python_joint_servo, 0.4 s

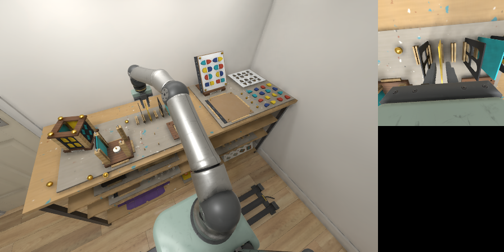R joints 7 63 31 48 -28 75 16, 739 62 127, 0 -1 -100, 0 -100 1, 22. Torso joints 579. Base. Camera 2 116 726, 58 -29 -76, -44 -90 0
arm.servo_j([0.116, 1.097, 0.537, 0.840, -0.497, 1.305, 0.287])
arm.gripper.move(0.022)
torso.move(0.579)
base.move(0.000, 0.000, 0.000)

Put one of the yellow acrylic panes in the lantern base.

arm.gripper.move(0.000)
